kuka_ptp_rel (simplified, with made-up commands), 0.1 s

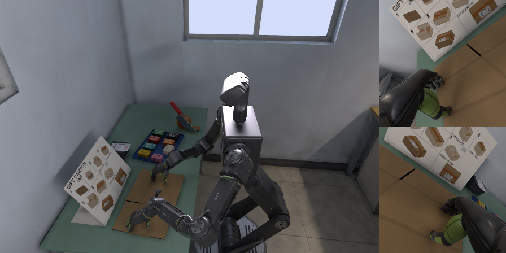R joints 23 7 -49 104 -11 -95 60, 450 -30 34, 1 1 -100, 97 -24 1, 59, tips 23 11 124, 21 85 125, 5 85 127, -12 85 122, -27 87 109. L joints 53 58 -79 102 35 -49 56, 504 272 31, 0 0 -100, -100 9 0, 59, tips 13 -10 125, 21 -84 125, 4 -84 125, -13 -85 121, -27 -86 109. Torso joints 423. Base. Camera 202 1051 1177, 5 -82 -57, -100 -5 -1

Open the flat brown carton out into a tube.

R: PTP_REL {A1 -0.82, A2 1.88, A3 1.13, A4 1.70, A5 0.90, A6 0.35, A7 -0.67}
R: GRIP(59.1)
R: SET_thumb({thumb_x -3.8, thumb_y -1.0, thumb_z -0.1})
R: SET_middle({middle_x -0.9, middle_y -0.8, middle_z -1.1})
L: PTP_REL {A1 -0.38, A2 -1.55, A3 0.21, A4 0.72, A5 -1.45, A6 -1.86, A7 1.49}
L: GRIP(59.7)
L: SET_thumb({thumb_x 1.7, thumb_y 1.0, thumb_z -1.1})
